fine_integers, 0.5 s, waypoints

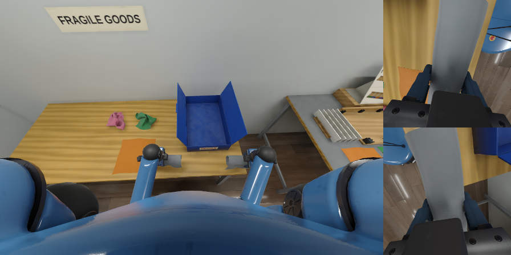R 336 -328 147, 18 -1 -98, 98 -2 18, 56. L 345 173 148, 17 0 -98, -98 2 -17, 55. Base. Head 0 58. Camera 100 -1 902, 53 0 -85, 0 -100 0
33636,-32769,14656,21417,21071,1866,5567,34514,17255,14784,-21112,21489,-1894,5527,0,0,0,-13,10111

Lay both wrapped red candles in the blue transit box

33636,-32701,14861,21408,21059,1863,4461,34510,17301,14935,-21113,21484,-1912,4504,-1,7,0,-10,10110
